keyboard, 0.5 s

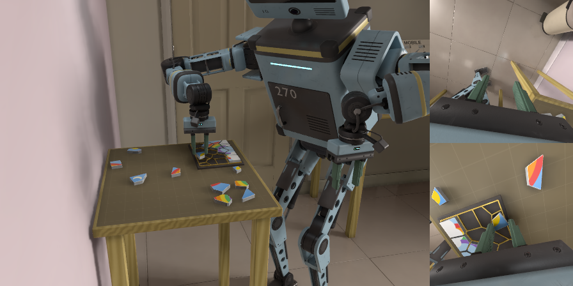R -57 492 1228, 0 100 0, -99 0 -10, 31. L 347 448 881, 0 100 0, -95 0 -30, 52. Base. Camera 542, 0 35 94, 100 1 0

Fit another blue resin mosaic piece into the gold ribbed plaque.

R> d5 f7 w2 e14 x5
